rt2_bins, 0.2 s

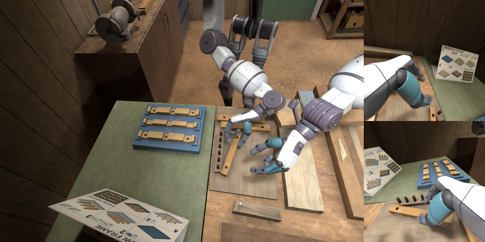R 659 224 67, 66 10 -75, 14 -99 -1, 21, tips 21 30 153, 22 87 154, 9 54 93. L 784 349 222, 28 -68 -68, -92 -39 2, 28, tips 22 -24 153, 22 -92 155, 9 -55 93. Camera 1134 376 892, -44 -42 -79, -55 82 -13

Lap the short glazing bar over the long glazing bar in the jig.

0 129 128 127 128 128 128 211 128 128 128 128 128 128 128 128 128 128 128 128 128 128 128 194 128 128 128 128 128 128 128 128 128
